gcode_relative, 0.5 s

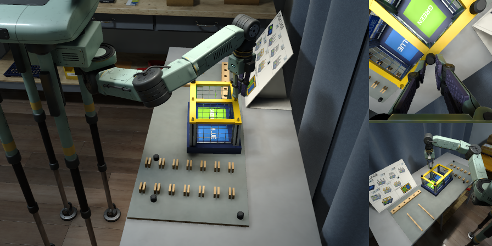R 736 -32 1013, -1 0 -100, 71 71 -1, 19. Base. Camera 636 -1171 1767, -6 78 -62, 100 8 0

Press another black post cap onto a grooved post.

G91 G1 X-0.2 Y0.1 Z-5.3 A0.0 B0.0 C0.0 S7.9
